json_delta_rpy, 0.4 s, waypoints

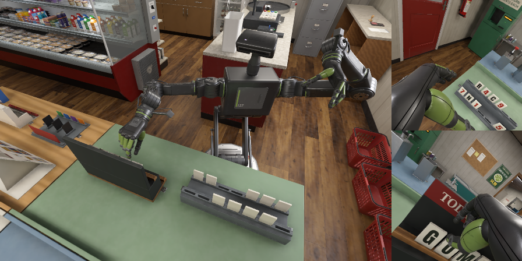R 522 -545 218, 44 -20 -87, 82 -31 49, 12, tips 15 28 125, 15 67 125, 6 43 74, -10 40 66, -21 39 59. L 376 144 399, 41 -73 -55, -83 -55 10, 96, tips 15 12 123, 21 -106 124, 4 -106 125, -13 -107 122, -28 -104 102. Base. Camera 959 -305 787, -70 0 -71, -1 100 0

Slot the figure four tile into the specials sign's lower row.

{"right": {"position": {"x": 53.1, "y": 134.3, "z": -10.3}, "rotation": {"roll": -0.2, "pitch": -1.7, "yaw": -0.5}, "thumb": {"thumb_x": -0.1, "thumb_y": 0.1, "thumb_z": 0.0}, "index": {"index_x": -0.1, "index_y": -0.4, "index_z": -0.1}, "middle": {"middle_x": 0.0, "middle_y": 0.3, "middle_z": -0.3}, "ring": {"ring_x": -0.1, "ring_y": 0.1, "ring_z": -0.3}, "little": {"little_x": 0.0, "little_y": 0.0, "little_z": -0.3}}, "left": {"position": {"x": 0.3, "y": 0.3, "z": -0.2}, "rotation": {"roll": -0.1, "pitch": 0.0, "yaw": 0.0}}, "base": {"forward": 0.0, "left": 0.1, "turn_left": 0.0}}
